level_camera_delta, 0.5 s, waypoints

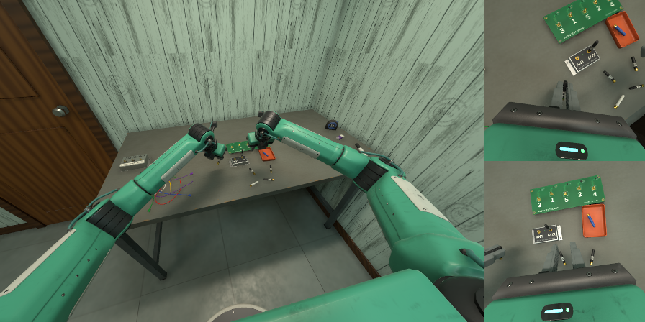R 67 460 626, -14 86 48, 96 0 28, 24. L -105 494 599, 20 86 46, 91 1 -42, 8. Camera 591, 0 66 75, 100 0 0

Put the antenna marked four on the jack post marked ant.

R500500500 L528493532547537467492
